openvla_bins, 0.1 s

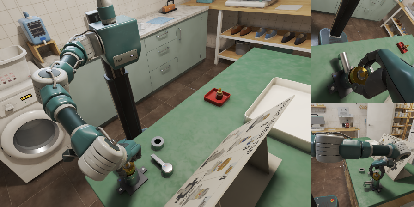R -91 203 592, 13 78 61, 15 -63 77, 40, tips 18 19 124, 25 73 126, 7 73 126, -10 43 56, -22 41 51. Camera 602, -12 -78 -62

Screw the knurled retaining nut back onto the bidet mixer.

128 128 128 133 161 155 67 127 128 128 128 128 128 128 128 128 128 128 128 128 128 128
